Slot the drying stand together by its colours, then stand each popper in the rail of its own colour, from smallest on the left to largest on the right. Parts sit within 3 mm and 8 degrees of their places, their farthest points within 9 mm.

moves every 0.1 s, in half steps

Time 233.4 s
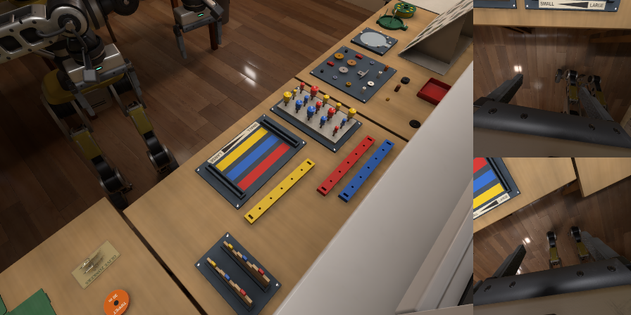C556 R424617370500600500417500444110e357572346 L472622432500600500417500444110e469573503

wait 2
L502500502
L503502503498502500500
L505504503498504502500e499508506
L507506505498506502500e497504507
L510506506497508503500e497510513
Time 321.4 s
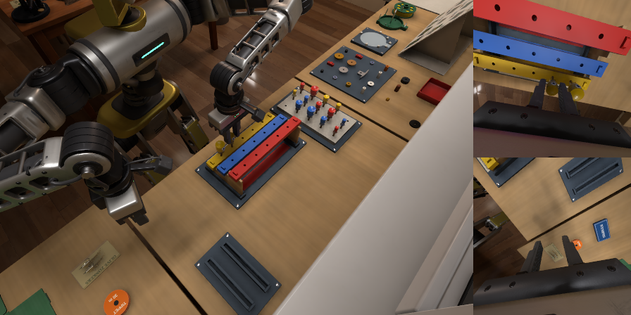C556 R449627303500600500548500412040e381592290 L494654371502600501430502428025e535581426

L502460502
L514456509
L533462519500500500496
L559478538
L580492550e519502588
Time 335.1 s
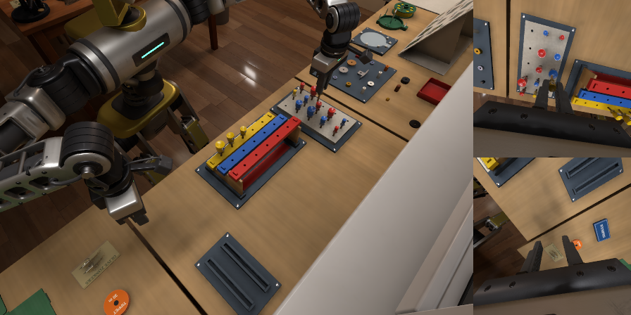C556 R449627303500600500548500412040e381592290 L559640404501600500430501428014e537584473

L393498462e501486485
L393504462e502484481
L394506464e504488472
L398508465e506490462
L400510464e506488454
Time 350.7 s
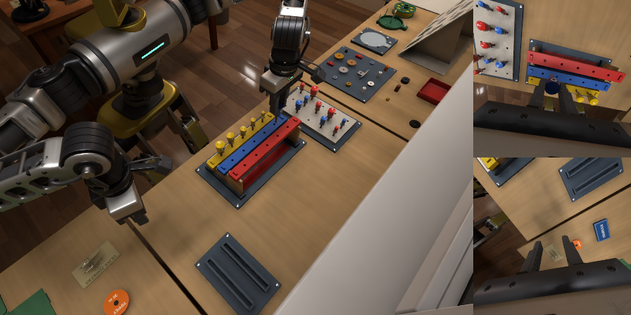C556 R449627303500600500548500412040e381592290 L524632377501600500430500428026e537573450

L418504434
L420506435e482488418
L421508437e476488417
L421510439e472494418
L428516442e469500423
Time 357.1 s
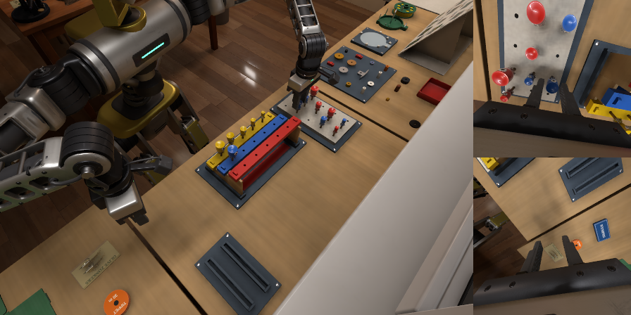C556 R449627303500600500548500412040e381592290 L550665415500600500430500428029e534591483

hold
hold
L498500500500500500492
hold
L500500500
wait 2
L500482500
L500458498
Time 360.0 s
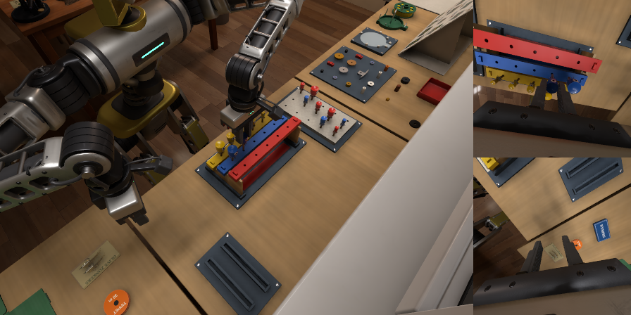C556 R449627303500600500548500412040e381592290 L503643362500600500430500428021e533574426

hold
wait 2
L500504502
L500506502502500500500
L500510500
L500510500
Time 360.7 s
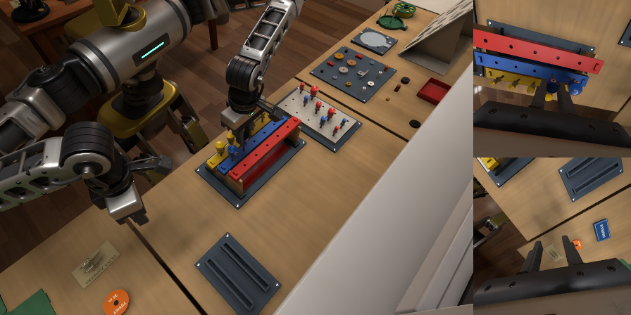C556 R449627303500600500548500412040e381592290 L503645362500600501430501428021e533574426

L500510500
L500510500
L500510500
L500508500
hold
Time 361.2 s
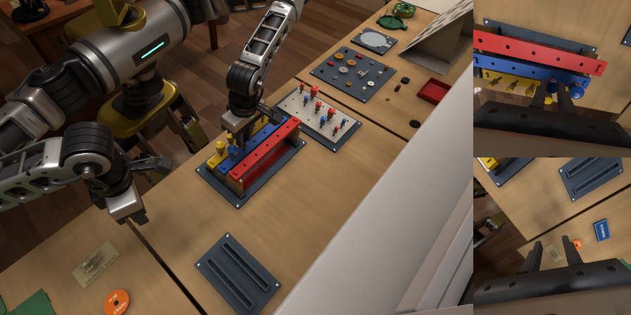C556 R449627303500600500548500412040e381592290 L503647362500600501430501428021e533576425

hold
hold
L500500500500500500510
L500500500500500500504
hold
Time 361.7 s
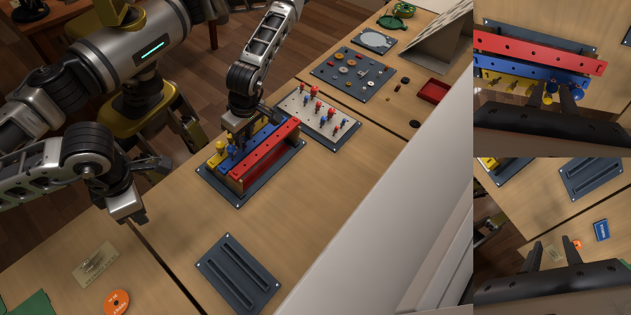C556 R449627303500600500548500412040e381592290 L503647362500600501430501428025e533576425

hold
hold
hold
hold
L500482500500500500506
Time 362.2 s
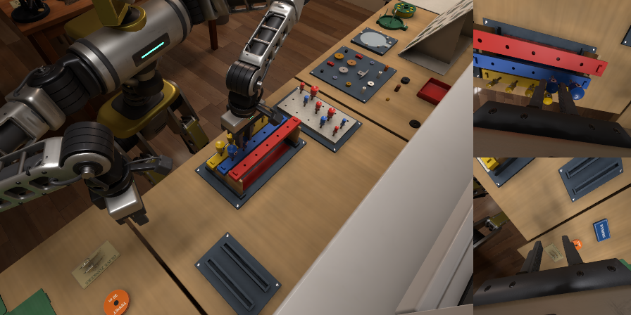C556 R449627303500600500548500412040e381592290 L503647362500600501430501428025e533576425

L502464502
L510458506
L523462511500500500496
L551478526
L574496539e519506561
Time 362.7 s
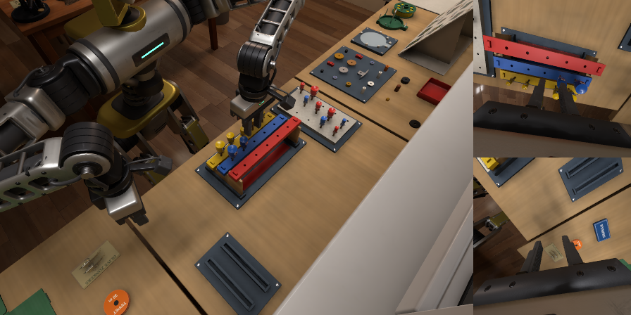C556 R449627303500600500548500412040e381592290 L511638367500600501430501428027e534573432

L586510547e519510568
L588516546e516516566
L588518546e514520563
L588520546500500500500e510520557
L587520544
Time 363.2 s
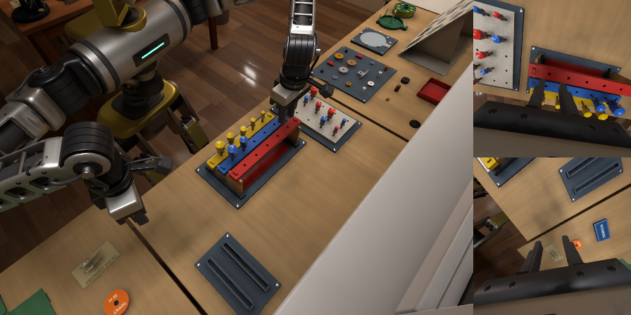C556 R449627303500600500548500412040e381592290 L535643380500600500430500428027e538577450

L587522544
L585522545
L584524545
L581526544e501516531
L578528540e500514520
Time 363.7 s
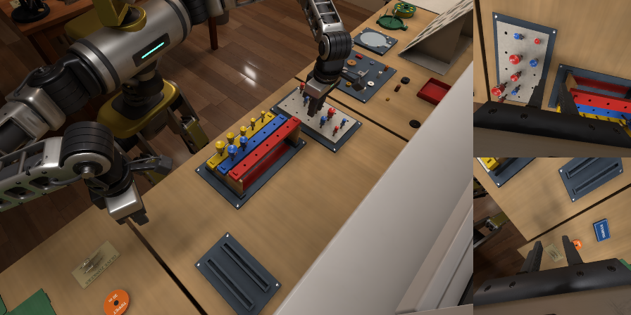C556 R449627303500600500548500412040e381592290 L558650392500600500430500428027e539584460

L569532534e501518514
L555538529e502518508
L532538516
L509536504
L500522500
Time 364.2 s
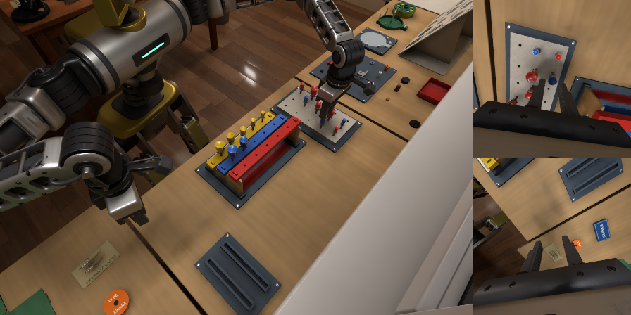C556 R449627303500600500548500412040e381592290 L568659397500600501430500428027e540588462

hold
hold
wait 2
L500510500
L500522498
L500528500
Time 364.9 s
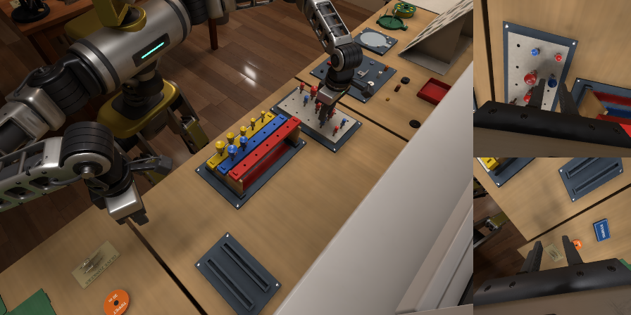C556 R449627303500600500548500412040e381592290 L568662397500600500430500428027e540590461

L500526500498500500500
L500516500
hold
hold
L500500500500500500485
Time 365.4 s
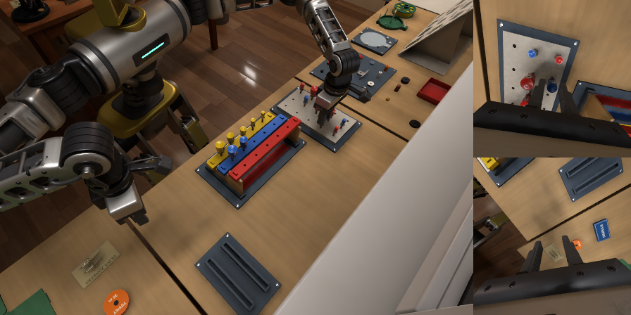C556 R449627303500600500548500412040e381592290 L568665397500600500430500428027e540592461

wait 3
L500500500500500500492
hold
hold
L500480500
L498458500
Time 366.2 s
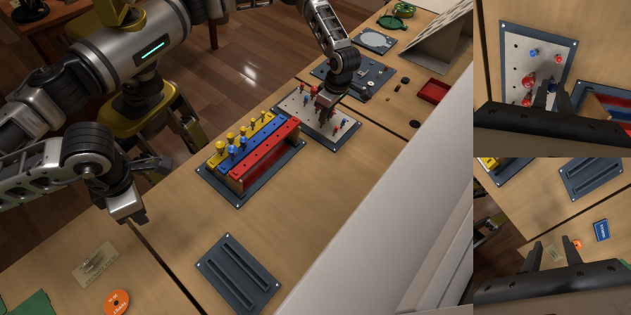C556 R449627303500600500548500412040e381592290 L568662397500600500430500428017e540591462

L495432497
L489414494e495462503
L473410488e492456502
L453418480
L434434469
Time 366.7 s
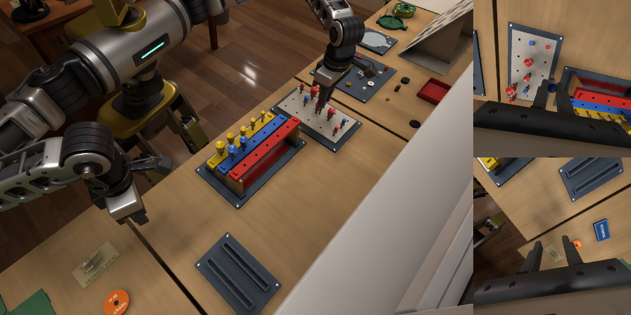C556 R449627303500600500548500412040e381592290 L560640394500600499430500428017e539582463

L423450464
L413468459
L409480458e495474468
L409490458
L409496456
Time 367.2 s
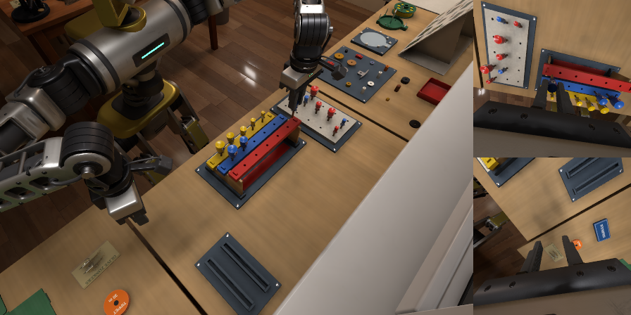C556 R449627303500600500548500412040e381592290 L536634382500600500430500428017e537575456

L409500458
L411504460
L416512461e492488442
L423520464e490488443
L445530475
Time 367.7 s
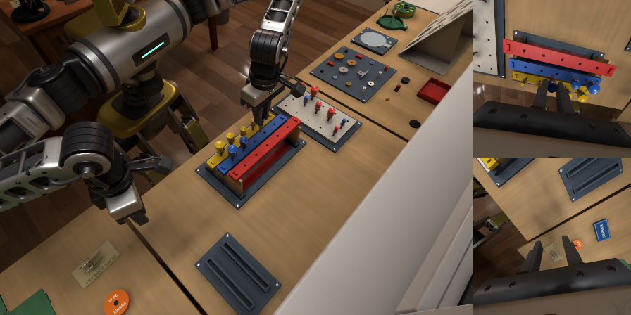C556 R449627303500600500548500412040e381592290 L513637371500600500430500428017e536571441

L473536488
L491536496
L498528498
L500516500
hold
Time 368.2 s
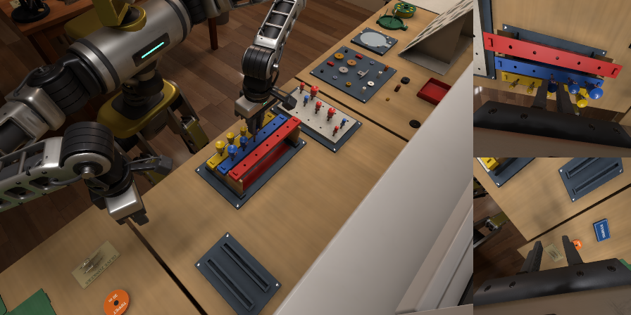C556 R449627303500600500548500412040e381592290 L511644370500600500430500428017e536575437

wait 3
L500500500
L500502500
L500506500
L500508500
L498510500
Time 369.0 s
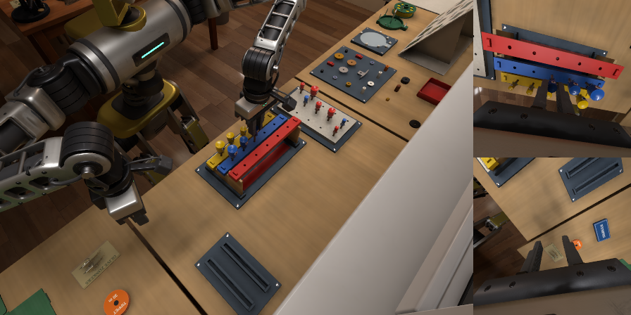C556 R449627303500600500548500412040e381592290 L511645370500600500430500428017e536575437

L498512500
L500512500
L500510500
L500510500
hold
